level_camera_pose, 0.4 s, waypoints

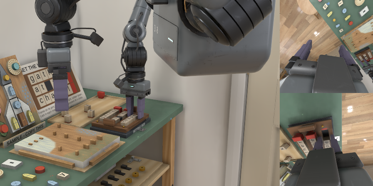R -16 541 1450, 0 100 0, 88 0 -47, 30. L -180 319 956, 0 100 0, -19 0 98, 94. Base. Camera 587, 0 31 95, 100 0 0
R496635613500600500588500453030 L455580489500600500481500598094 B500500500

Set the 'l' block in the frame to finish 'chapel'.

R496632613
